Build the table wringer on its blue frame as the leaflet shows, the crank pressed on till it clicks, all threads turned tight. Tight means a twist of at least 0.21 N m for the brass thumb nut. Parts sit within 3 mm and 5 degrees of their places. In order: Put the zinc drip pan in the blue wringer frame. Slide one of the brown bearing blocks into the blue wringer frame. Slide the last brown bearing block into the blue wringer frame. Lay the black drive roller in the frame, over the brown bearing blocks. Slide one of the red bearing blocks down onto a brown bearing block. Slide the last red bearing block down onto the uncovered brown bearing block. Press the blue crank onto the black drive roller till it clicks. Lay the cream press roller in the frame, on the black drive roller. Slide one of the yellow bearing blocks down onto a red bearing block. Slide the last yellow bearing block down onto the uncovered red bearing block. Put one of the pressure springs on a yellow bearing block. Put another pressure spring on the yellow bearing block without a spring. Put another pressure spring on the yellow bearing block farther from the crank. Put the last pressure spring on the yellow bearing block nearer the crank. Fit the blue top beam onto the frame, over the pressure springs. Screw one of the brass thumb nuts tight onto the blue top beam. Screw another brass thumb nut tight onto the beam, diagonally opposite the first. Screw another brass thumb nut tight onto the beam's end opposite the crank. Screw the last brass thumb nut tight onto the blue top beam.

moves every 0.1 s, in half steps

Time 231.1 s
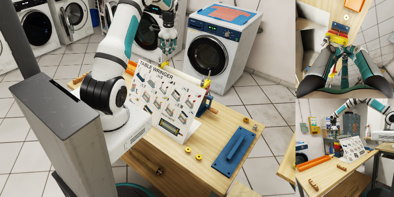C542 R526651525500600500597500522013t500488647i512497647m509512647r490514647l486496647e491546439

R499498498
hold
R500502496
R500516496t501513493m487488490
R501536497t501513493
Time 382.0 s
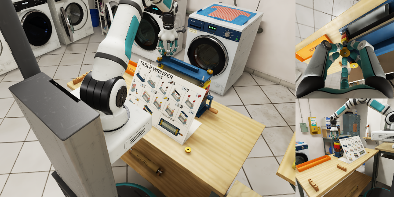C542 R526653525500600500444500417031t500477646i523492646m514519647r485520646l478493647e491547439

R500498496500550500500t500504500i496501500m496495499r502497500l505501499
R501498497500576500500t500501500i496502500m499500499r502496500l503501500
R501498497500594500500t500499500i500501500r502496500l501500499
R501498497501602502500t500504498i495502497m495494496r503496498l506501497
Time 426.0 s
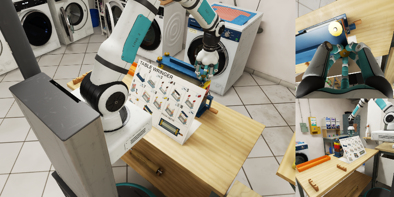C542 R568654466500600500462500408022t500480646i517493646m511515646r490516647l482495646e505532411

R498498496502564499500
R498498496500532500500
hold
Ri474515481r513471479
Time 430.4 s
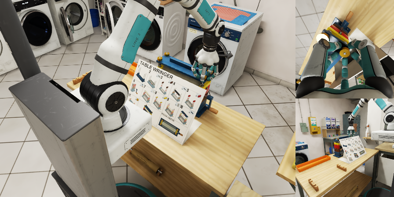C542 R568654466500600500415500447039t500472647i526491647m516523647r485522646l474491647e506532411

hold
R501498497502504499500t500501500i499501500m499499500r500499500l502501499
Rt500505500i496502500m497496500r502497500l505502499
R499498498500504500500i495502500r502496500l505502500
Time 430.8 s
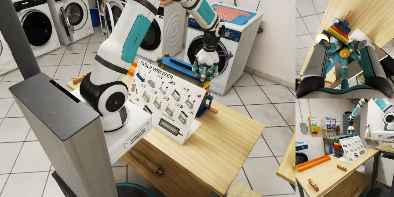C542 R569654466501600500414501449035t500475647i524492647m515521647r485521646l477492646e505532411

R499498498500510500500t500505500i495502500m497496500r502496500l504501500
R499498498501526502500t500505500i495502500m497496500r502496500l504501500
R498498496501548502500t500505500i495502500m497496500r503496500l505501500
R501498497500574500500t500505500i495502500m500500499r503496500l505501500
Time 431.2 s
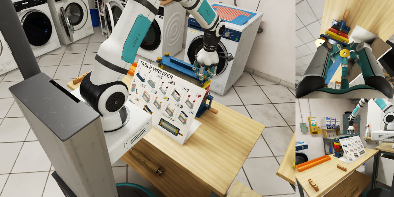C542 R568653466500600500406500467027t500480647i520494647m513518647r487517647l480493647e506532411

R499498498500596500500t500504498i495502497m496495497r503496498l505502498
R499500498500604500500t500511493i484505490m489485490r509487490l515505490
R498500496500604500500t500519488i474508482m482477483r515478483l524508483
R499498498500604500500t500521487i472509480m481475480r516476481l527509481
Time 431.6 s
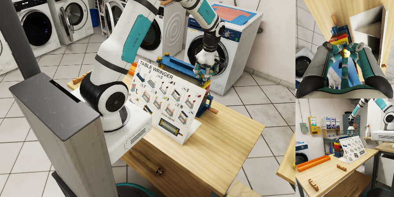C542 R568654466500600500413500549023t500482646i518495646m513516646r489516646l482494646e506532411

R499496498500606500500t500520488m481476481r516477482l526509482
R499496498500606500500l525510482
R499496498500606500500m481478481l525511482
R500496500500606500500i473508481
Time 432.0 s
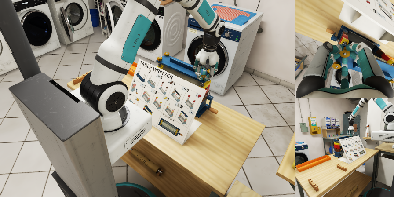C542 R568654466500600500474500597023t500482646i518495646m513515646r488516646l483493646e506532411

R500496500502606499500
R502496499502604499500
R502496499500604500500
R502496499500606500500
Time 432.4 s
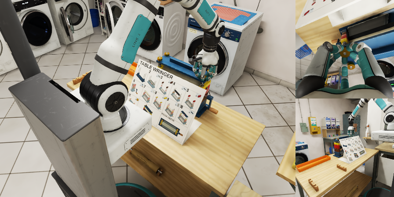C542 R568654466500600500550500586023t500481646i518495646m513515646r488515646l483493646e506533411

R502496499502606499500
R502496499502606499500
R502496499500606500500i472507481r517478482l525512482
R502496499500604500500
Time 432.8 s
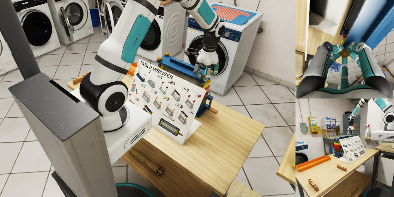C542 R568654466500600500597500524023t500481646i518495646m513515646r488516646l482493646e506533411

R502496499502604499500
R501496497502606499500
R503496496500606500500
R503496496500606500500
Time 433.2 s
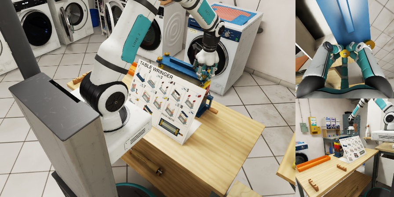C542 R568654467500600500586500448023t500482646i518495646m513515646r489516646l482494646e506533411

R503496496500606500500m480479482l525512482
R503496496500606500500
R501496497500604500500
R501496497502604499500
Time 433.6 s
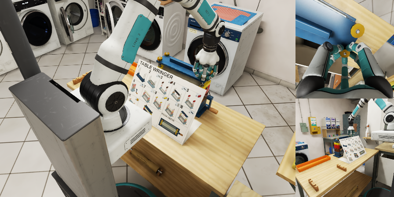C542 R568654467500600500523500403023t500482646i518495646m513516646r488516646l482494646e506533411

R501496497502606499500
R500496496500606500500
R500496496500596500500
R500496496500582500500
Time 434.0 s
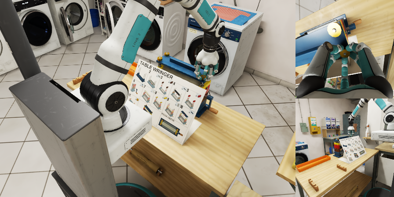C542 R568654467500600500451500413023t500482646i518495646m513516646r488516646l482494646e506532411

R500496496500554500500
R501496497500522500500
Ri473506482l525513482
hold
Rt500518489i475505484m482480484r516480484l523511484
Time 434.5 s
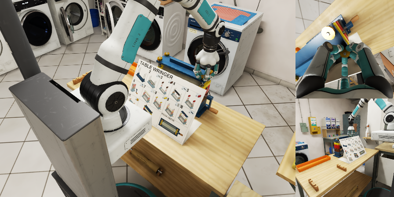C542 R568654467500600500437500422023t500482646i518495646m513516646r488516646l482494646e506533411

R498496496500498500500t500508496i488503494m491491494r507490494l511506494
R498496496500496500500t500499500i499500500m500499500r500499500l501500500
R500498496500496500500i501500500m501500500r500501500l499500500
R501498497500494500500m501500500r500501500
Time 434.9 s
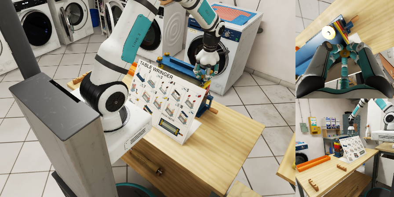C542 R568654466500600500439500421026t500479647i519494647m513517647r487517647l481492647e506532411

R499498498500474500500t500500499i500500499m500500499l500501499
R499498498500446500500t500499499i501499499m501501499r500501499l499500499
R498498496500422500500t500494499i506497499m503505499r498505499l495499499
R498498496500408500500t500494501i507496500m503505500r497506500l493499500
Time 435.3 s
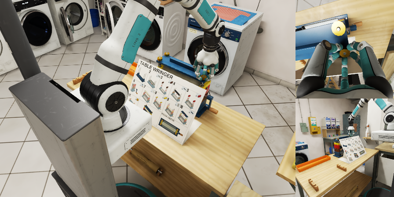C542 R568654466500600500480500402033t500476646i523493646m515519646r486520646l478492646e506532411

R501498497500400500500
R501500497500398500500t500498501i502499501m500502501r499502501l497500501
R499500498500398500500t500499500
R498498496500398500500r500499500
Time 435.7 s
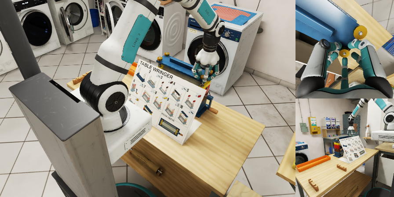C542 R569654467500600500545500411039t500473647i526491647m516523647r484523647l473491647e506533411

R498498496500396500500
R501498497500396500500
R501498497500398500500
R499498498500398500500
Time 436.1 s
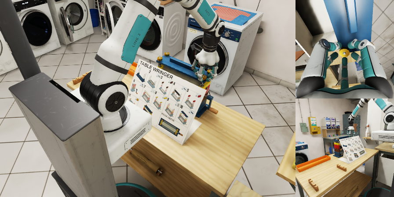C542 R569654466500600500597500477039t500473646i526491647m516523647r484522646l473491647e506532411

R499498498500398500500
R499498498500398500500
R501498497500398500500
R501498497500398500500
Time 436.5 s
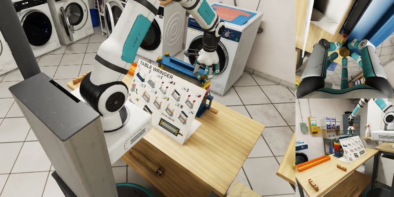C542 R569654467500600500590500543039t500473646i526491647m516523647r484522646l473491647e506532411

R499498498500398500500
R498498496500398500500
R498498496500396500500
R499498498500396500500
